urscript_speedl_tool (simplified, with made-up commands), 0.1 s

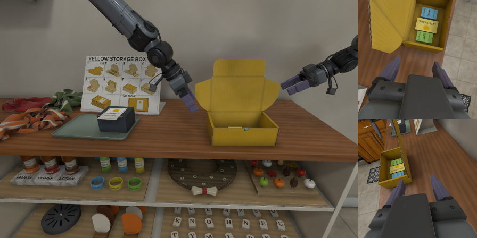R 446 216 777, -84 53 13, 14 -1 99, 70. L 48 246 686, 53 85 8, 3 8 -100, 86. Base. Camera 383, 0 41 91, 100 1 0

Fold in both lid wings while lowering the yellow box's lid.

right: speedl(in_tool([0.000, 0.000, 0.000, 0.00, 0.00, 0.00]), a=5)
right: rq_move(65)
left: speedl(in_tool([-0.064, -0.077, -0.094, -0.18, 0.69, -0.05]), a=5)
left: rq_move(23)
set_base([0.000, 0.000, 0.00])
